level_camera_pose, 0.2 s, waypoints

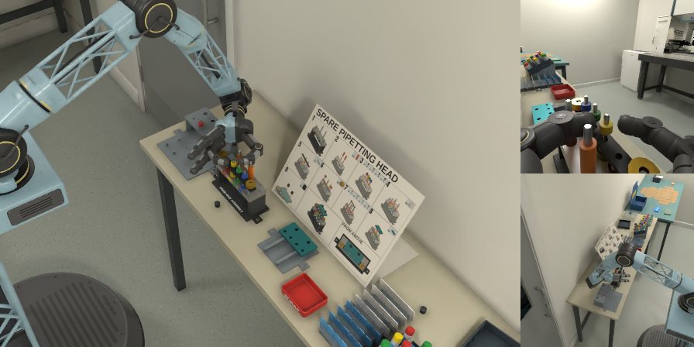R -71 1372 1343, 0 7 -100, -100 0 0, 24, tips 0 -25 157, 30 113 166, 0 22 160, -30 111 168. Base. Camera 1509, 0 72 69, 100 0 0
R482843586500507400400500500024t500500500i500500500m500500500r500500500 B500500500

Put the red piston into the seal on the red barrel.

R482839586500507400400500500022t500501501i500511491m500499501r500511492
